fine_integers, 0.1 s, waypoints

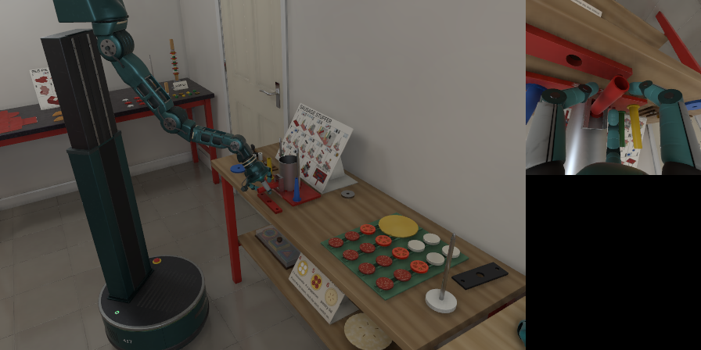R 597 96 47, 17 48 -86, -68 69 25, 51, tips 0 -34 152, 29 17 152, -29 17 152. Base. Camera 1052 -1375 906, -27 85 -46, 96 27 -5
59719,9592,4719,-9650,25673,5808,5097,0,-3413,15222,2934,1694,15199,-2887,1667,15223,0,0,0

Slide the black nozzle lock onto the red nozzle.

59726,9581,4758,-9609,25619,5923,5191,0,-3391,15211,2915,1708,15202,-2892,1735,15232,0,0,-2
